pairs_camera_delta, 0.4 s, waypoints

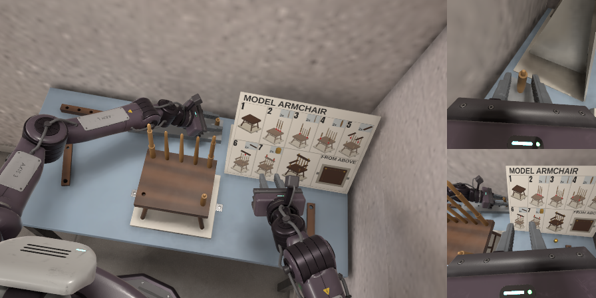R 114 75 957, -9 -47 88, 99 1 11, 26. L -22 -88 1293, 74 9 66, 25 88 -40, 36. Base. Camera 1191, 10 -44 -89

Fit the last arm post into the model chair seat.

R: position x=+0 y=+0 z=+0 rotation rx=+0.0 ry=+0.1 rz=-0.1 | L: position x=+8 y=+0 z=+3 rotation rx=+0.1 ry=+0.0 rz=-0.1 | base forward=+0 left=+0 turn_left=+0.0
